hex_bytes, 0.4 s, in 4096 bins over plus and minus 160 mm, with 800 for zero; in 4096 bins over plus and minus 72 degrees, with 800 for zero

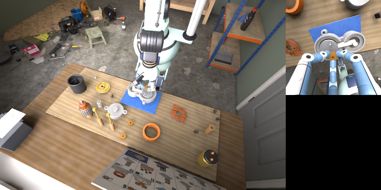R 43 532 421, 1 100 0, -42 0 91, 18, tips 0 -18 146, 14 8 147, -15 8 146. Base. Camera 1438, 3 82 57, 100 -4 0

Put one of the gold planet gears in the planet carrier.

7FE801876800800800F9F800800800800800800800800800800800800
